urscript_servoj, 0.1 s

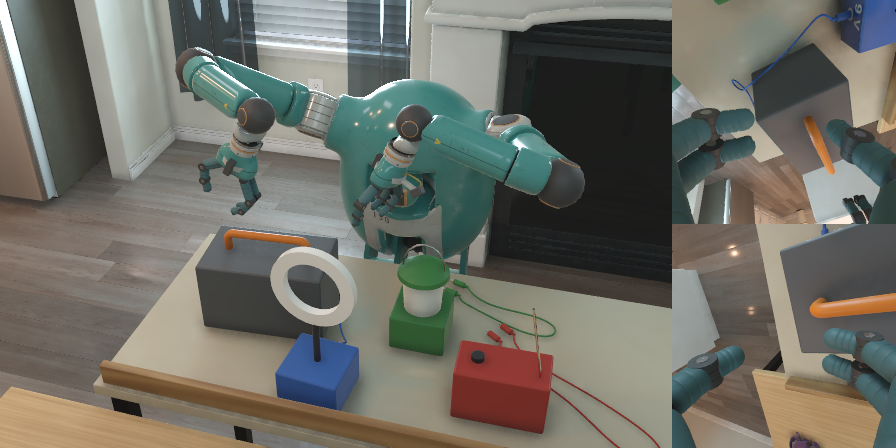R joints 145 78 -104 108 108 -110 -32, 426 -324 1123, -4 -43 -90, 12 89 -43, 60, tips 0 -39 137, 12 38 139, -12 38 139. L joints 112 52 -53 116 106 -85 -109, 379 -13 1101, 8 -37 -93, 91 -35 22, 54, tips 0 43 142, 12 -29 131, -12 -29 131. Torso joints 436. Base. Camera 1721 360 2019, -79 -26 -56, -30 95 -3
servoj([2.5237, 1.3675, -1.8233, 1.8861, 1.8794, -1.9201, -0.5560]) # right
rq_move(134) # right
set_thumb([0.000, -0.039, 0.137]) # right
set_index([0.012, 0.038, 0.139]) # right
set_middle([-0.012, 0.038, 0.139]) # right
servoj([1.9585, 0.9121, -0.9233, 2.0331, 1.8499, -1.4848, -1.9110]) # left
rq_move(145) # left
set_thumb([0.000, 0.043, 0.142]) # left
set_index([0.012, -0.029, 0.131]) # left
set_middle([-0.012, -0.029, 0.131]) # left
set_torso([0.436])
set_base([0.000, 0.000, 0.0000])

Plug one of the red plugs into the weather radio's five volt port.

servoj([2.5242, 1.3619, -1.8226, 1.8849, 1.8819, -1.9207, -0.5520]) # right
rq_move(133) # right
set_index([0.012, 0.038, 0.138]) # right
servoj([1.9551, 0.9178, -0.9208, 2.0363, 1.8515, -1.4839, -1.9140]) # left
rq_move(177) # left
set_thumb([0.000, 0.031, 0.131]) # left
set_index([0.012, -0.022, 0.130]) # left
set_middle([-0.012, -0.024, 0.131]) # left
set_base([0.000, 0.002, 0.0062])
